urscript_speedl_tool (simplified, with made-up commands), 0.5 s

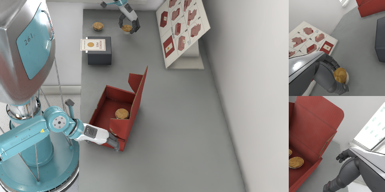R -33 1040 573, 20 97 13, 96 -17 -23, 84, tips 15 -3 125, 21 97 125, 4 96 125. L 42 1124 1279, 0 100 1, -87 0 49, 48, tips 15 -6 124, 21 -69 125, 4 -70 125. Base. Camera 1956, 9 79 61, 99 -11 0

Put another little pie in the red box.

right: speedl(in_tool([0.000, 0.000, 0.000, 0.00, 0.00, 0.00]), a=5)
right: rq_move(32)
right: set_thumb([0.000, 0.000, 0.000])
right: set_index([0.000, 0.000, 0.000])
right: set_middle([0.000, 0.000, 0.000])
left: speedl(in_tool([0.158, -0.065, -0.066, 0.00, -0.01, 0.67]), a=5)
left: rq_move(170)
left: set_thumb([0.000, 0.000, 0.000])
left: set_index([0.000, 0.002, 0.000])
left: set_middle([0.000, 0.000, 0.000])
set_base([0.000, 0.000, 0.000])
